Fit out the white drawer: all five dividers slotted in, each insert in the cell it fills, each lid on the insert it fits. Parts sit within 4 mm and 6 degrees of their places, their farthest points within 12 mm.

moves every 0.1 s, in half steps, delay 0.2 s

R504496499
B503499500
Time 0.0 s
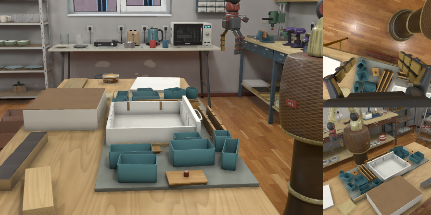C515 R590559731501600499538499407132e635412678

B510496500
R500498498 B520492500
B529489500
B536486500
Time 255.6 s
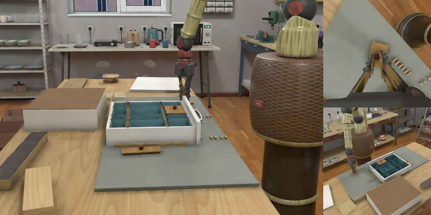C515 R530615714501600500575499434013e568452685

R498460490500492500500
R485440468500488500500
R473432443500482500500
R460434421500478500500
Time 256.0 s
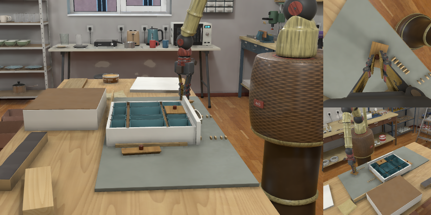C515 R530610713501600500578499437013e569446682

R456448410500476500500
R451460404498476500500
R449466405498476500500
R449470403498478500500
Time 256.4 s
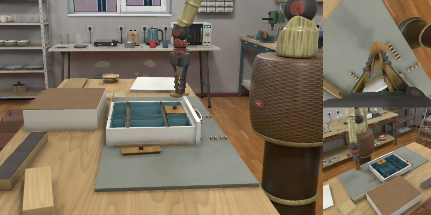C515 R521599697501600501586500450013e568438669

R450474400498478500500
R450478398498476500500
R450480398498476500500
R448482397498476500500
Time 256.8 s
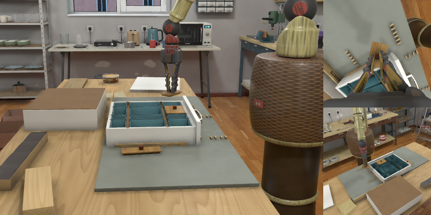C515 R510593677501600501594499465013e564436656

R448484399498476502500
R448486399498476502500
R450488398498478500500
R448488399498478500500
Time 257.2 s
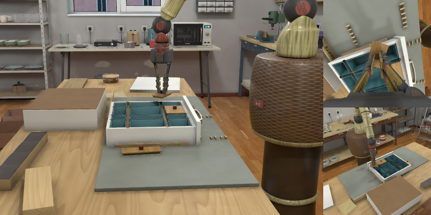C515 R499590656501600501598499482013e560436644

R448490399498476500500
R448492399498476502500
R448494399498476502500
R448494399498476500500
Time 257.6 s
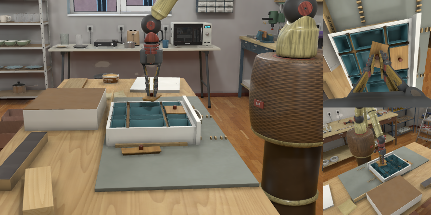C515 R488589635502600501600498498013e555440632

R448496399498476500500
R448498399498478502500
R450502400498478502500
R450502400498476502500
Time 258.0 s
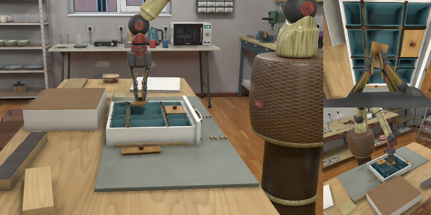C515 R476589614501600501599498515013e550446621

R451506402498476500500
R454510412498478500500
R462516425498482502500
R474518449498488502500
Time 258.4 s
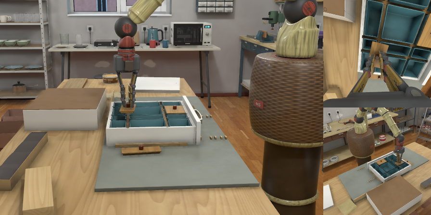C515 R465590594502600501595498532013e545456610

R488516472498492502500
R497508490
hold
R500496502500500500500
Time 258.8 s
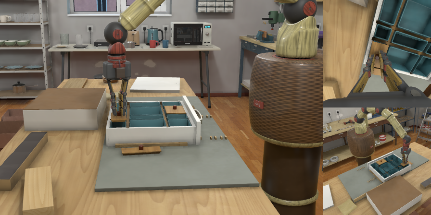C515 R460595584501600500592499540013e542462606

R500496502
hold
hold
hold
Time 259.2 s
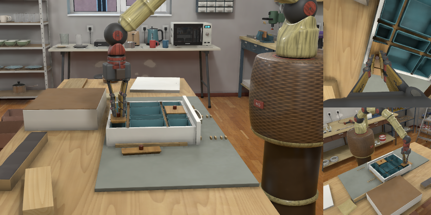C515 R460595584501600500592499540013e542462606

R505496503
R505496505
hold
R502496502
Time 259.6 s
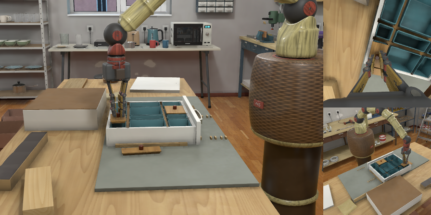C515 R460595584501600500592499540013e542462606

hold
hold
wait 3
R502500500500504500500
R500506500500508500500
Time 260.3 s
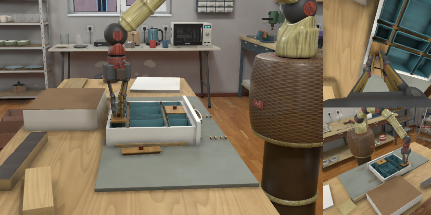C515 R460595584501600500592499540013e542462606

R500514500
R502518502500504502500
R504516501
R502510502
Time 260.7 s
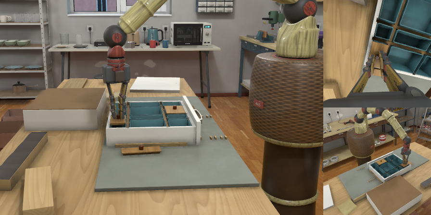C515 R460598584501600501593499536013e541464606

R502506502
R502504502
R502500502
hold
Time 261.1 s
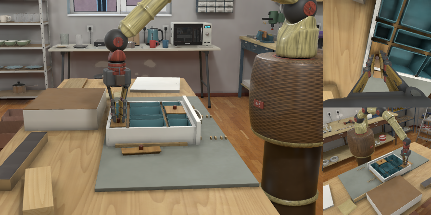C515 R460601584500600501593500535013e541466606

R502498502
hold
R502498502500500500513
hold
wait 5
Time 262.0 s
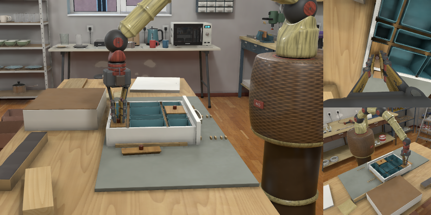C515 R460601584500600501593499535017e541466606

hold
R502492502
R502478500
R504460497500500500503
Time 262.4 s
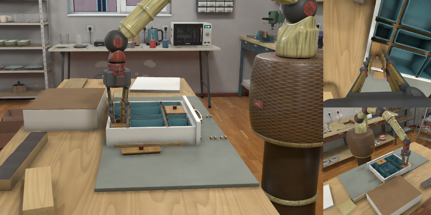C515 R460601584500600501593499535026e541466606

R517442481
R534440460500502500500
R553464435
R565500419500504498500
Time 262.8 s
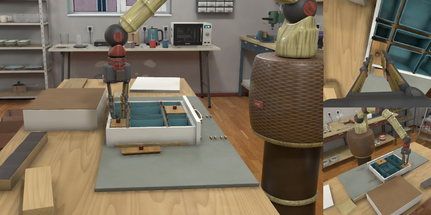C515 R462593581500600500594500535026e545458604

R568534415
R561546420500504498500
R553550433
R545546449498502500500
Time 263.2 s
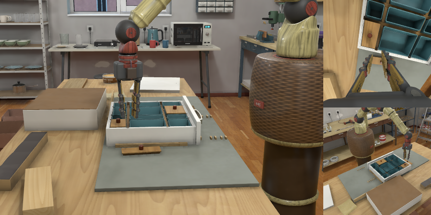C515 R474594565501600501594499533029e550458594

R529538467
R518526483
R506512497
R502502502
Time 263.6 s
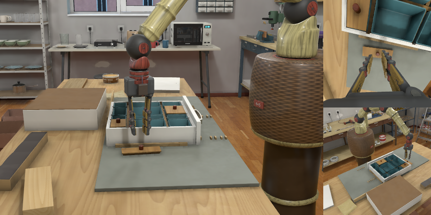C515 R482604555501600501595499532029e551462589

hold
hold
hold
hold
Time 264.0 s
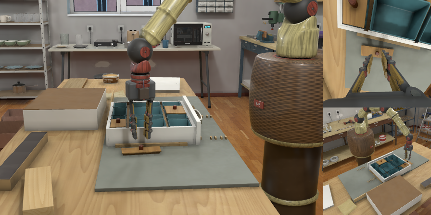C515 R482605554501600500595499532029e551462589

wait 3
R500508502500502500500
R500522502
R501536504
R501540504
R503534504
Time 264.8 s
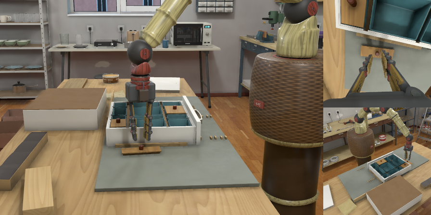C515 R482609554501600501595499531029e549466588

R502520502
R502506502
hold
R502496502500500500471
